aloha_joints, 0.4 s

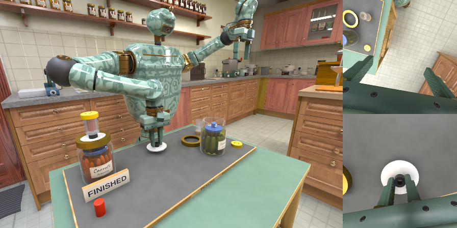R joints 93 63 -103 127 -133 90 -129, 393 -265 44, 0 0 -100, -19 -98 0, 22. L joints 137 36 -100 88 164 -128 98, 506 197 382, 0 0 -100, 0 100 0, 110. Torso joints 247. Base. Camera 859 -615 331, -70 66 -28, 69 72 -2
[2.393, 0.630, -1.746, 1.537, 2.857, -2.230, 1.712, 1.00, 1.617, 1.103, -1.806, 2.219, -2.330, 1.569, -2.246, 0.20, 0.247, 0.000, 0.000, 0.000]

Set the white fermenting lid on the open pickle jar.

[2.393, 0.630, -1.746, 1.538, 2.857, -2.230, 1.712, 1.00, 1.756, 1.002, -1.726, 2.166, -2.206, 1.724, -2.301, 0.11, 0.247, 0.000, 0.000, 0.000]
